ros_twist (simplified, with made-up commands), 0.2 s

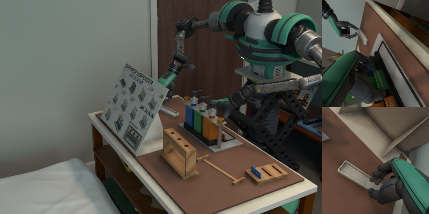R 449 -165 878, 0 0 -100, 98 21 0, 14, tips 15 33 124, 24 61 125, 6 61 125, -10 40 66, -22 39 60. L 396 153 872, 57 1 -82, -2 100 0, 32, tips 15 -14 124, 15 -76 125, 6 -45 63, -10 -42 56, -22 -41 51. Base. Camera 1292 1424 1627, -42 -82 -40, -89 46 -1

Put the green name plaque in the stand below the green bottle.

right_twist: {linear: {x: 0.000, y: 0.000, z: 0.000}, angular: {x: 0.00, y: 0.00, z: 0.00}}
right_gripper: {position: 0.013}
right_thumb: {thumb_x: 0.000, thumb_y: 0.000, thumb_z: 0.000}
right_index: {index_x: 0.000, index_y: 0.000, index_z: 0.000}
right_middle: {middle_x: 0.000, middle_y: 0.000, middle_z: 0.000}
right_ring: {ring_x: 0.000, ring_y: 0.000, ring_z: 0.000}
right_little: {little_x: 0.000, little_y: 0.000, little_z: 0.000}
left_twist: {linear: {x: -0.003, y: -0.013, z: -0.012}, angular: {x: 0.40, y: -0.03, z: 0.00}}
left_gripper: {position: 0.018}
left_thumb: {thumb_x: -0.005, thumb_y: 0.056, thumb_z: 0.010}
left_index: {index_x: -0.010, index_y: -0.055, index_z: 0.014}
left_middle: {middle_x: 0.000, middle_y: 0.000, middle_z: 0.000}
left_ring: {ring_x: 0.000, ring_y: 0.000, ring_z: 0.000}
left_little: {little_x: 0.000, little_y: 0.000, little_z: 0.000}
cmd_vel: {linear: {x: 0.000, y: 0.000}, angular: {z: 0.00}}
